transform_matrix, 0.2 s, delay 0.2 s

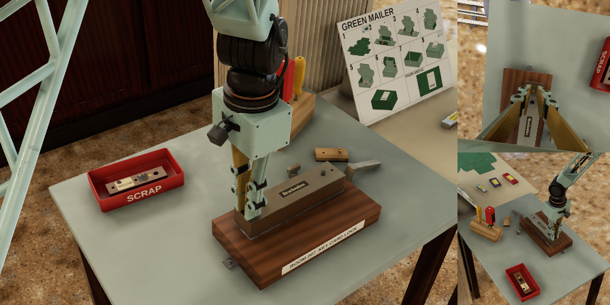R 628 379 115, 1 0 -100, -3 100 0, 18. Base. Camera 241 -161 778, 42 66 -63, 84 -54 0
matrix: -1.000 -0.030 0.007 0.628 -0.030 1.000 0.001 0.379 -0.007 0.001 -1.000 0.115; gripper: 0.018
base: 0.000 0.000 0.000

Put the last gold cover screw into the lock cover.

matrix: -1.000 -0.030 0.005 0.628 -0.030 1.000 0.000 0.379 -0.005 0.000 -1.000 0.121; gripper: 0.022
